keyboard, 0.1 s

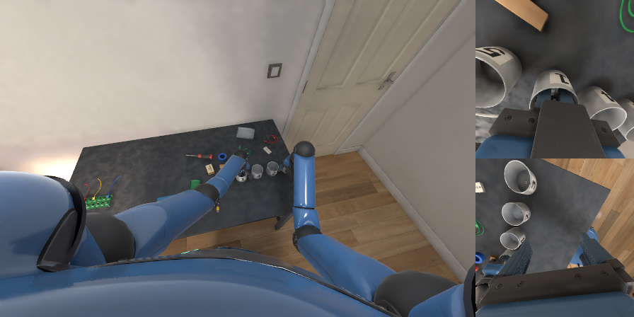R 260 727 396, 0 100 5, 67 3 -74, 94. L 22 895 494, 4 100 9, 89 -8 44, 18. Base. Camera 918, 0 82 57, 100 0 0

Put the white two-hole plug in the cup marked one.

L> a1 r10 s1
